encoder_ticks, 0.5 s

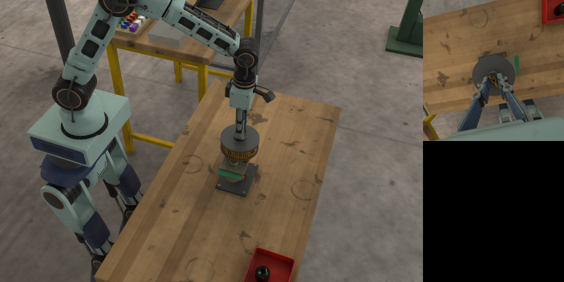R joints -14 25 1 96 0 59 11, 512 134 230, 0 0 -100, 8 -100 0, 22. Torso joints 437. Base. Camera 788 -823 1185, -26 65 -71, 93 37 0
1884,2334,2062,3144,2044,2715,2174,22,437,0,0,2048

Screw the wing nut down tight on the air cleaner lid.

1885,2325,2062,3136,2045,2732,2172,23,438,0,0,2048
